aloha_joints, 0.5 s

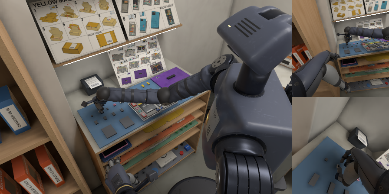R joints 45 10 -27 63 -6 -83 59, 696 -240 21, 0 0 -100, 75 -67 0, 6, tips 18 32 106, 18 63 108, 6 43 74, -10 40 66, -22 39 60. L joints -4 33 5 134 71 -71 5, 391 144 144, -4 -56 -83, -84 46 -27, 96, tips 15 12 123, 21 -106 124, 4 -106 125, -13 -107 122, -28 -104 102. Torso joints 686. Camera 219 468 817, 20 -73 -66, -97 -23 -4
[-0.074, 0.569, 0.080, 2.340, 1.240, -1.244, 0.095, 1.00, 0.015, 0.012, 0.123, 0.021, -0.106, 0.124, 0.004, -0.106, 0.125, -0.013, -0.107, 0.122, -0.028, -0.104, 0.102, 0.792, 0.174, -0.470, 1.103, -0.105, -1.450, 1.035, 0.07, 0.018, 0.032, 0.106, 0.018, 0.063, 0.108, 0.006, 0.043, 0.074, -0.010, 0.040, 0.066, -0.022, 0.039, 0.060, 0.686]

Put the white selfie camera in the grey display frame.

[-0.073, 0.570, 0.080, 2.340, 1.241, -1.245, 0.096, 1.00, 0.015, 0.012, 0.123, 0.021, -0.106, 0.124, 0.004, -0.106, 0.125, -0.013, -0.107, 0.122, -0.028, -0.104, 0.102, 0.787, 0.169, -0.471, 1.081, -0.111, -1.425, 1.044, 0.07, 0.018, 0.032, 0.106, 0.018, 0.062, 0.108, 0.006, 0.044, 0.074, -0.010, 0.040, 0.065, -0.021, 0.039, 0.059, 0.686]
